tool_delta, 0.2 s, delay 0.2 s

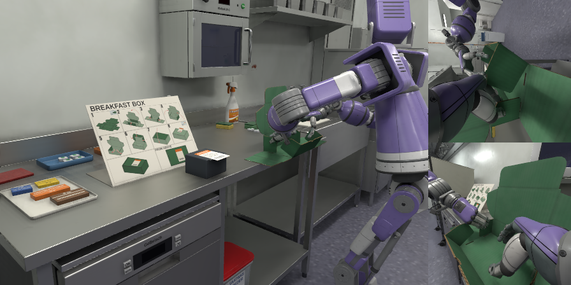R 425 366 1564, -31 83 -46, -95 -24 20, 56, tips 15 14 124, 21 83 125, 4 87 125, -12 86 122. L 273 385 1488, -48 62 62, -78 1 -62, 0, tips 15 -41 123, 22 -53 126, 4 -52 125, -12 -51 121. Base. Camera 1344, 0 26 97, 100 -1 0

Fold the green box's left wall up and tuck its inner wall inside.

R495493476482530512507t500494500i500503500m500499500r500500500 L501501502500500500500t505464480i497525486m501510494r500503499 B500500500
